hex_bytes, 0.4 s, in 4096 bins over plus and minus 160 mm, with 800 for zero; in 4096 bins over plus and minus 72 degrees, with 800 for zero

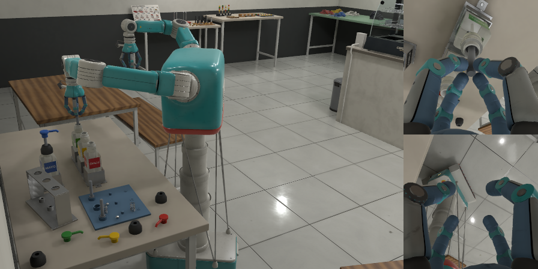R -378 528 2191, 1 100 0, 96 -1 28, 49, tips 0 -31 123, 31 0 123, 0 31 123, -31 0 123. L -526 604 1631, 1 100 -3, -20 3 98, 13, tips 0 13 122, 13 0 123, 0 -13 123, -13 0 123. Base. Camera 825, 1 39 92, 100 -2 0

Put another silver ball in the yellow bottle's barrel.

8008008008008008009CD8008008008008008008008008008008008007B06DE6C28007FC7B4DA680080080080E8007FF8007F18037EC8007FF800800800
